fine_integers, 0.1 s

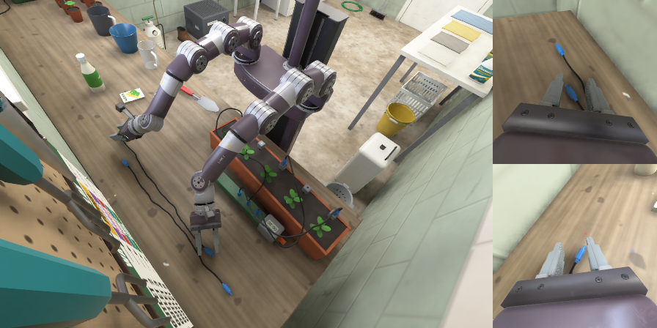R 700 -279 933, 45 -69 -57, -84 -55 0, 44. L 719 336 933, 47 67 -57, 82 -58 0, 43. Base. Camera 794 479 1700, -44 -32 -84, -71 69 10
70020,-27884,93251,21575,-11707,11242,4397,71918,33633,93258,-21845,-11300,-11370,4295,0,0,0

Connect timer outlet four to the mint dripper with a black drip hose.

69944,-26540,92029,21578,-11702,11241,4397,71799,33442,91748,-21847,-11296,-11368,4295,-3,-13,0
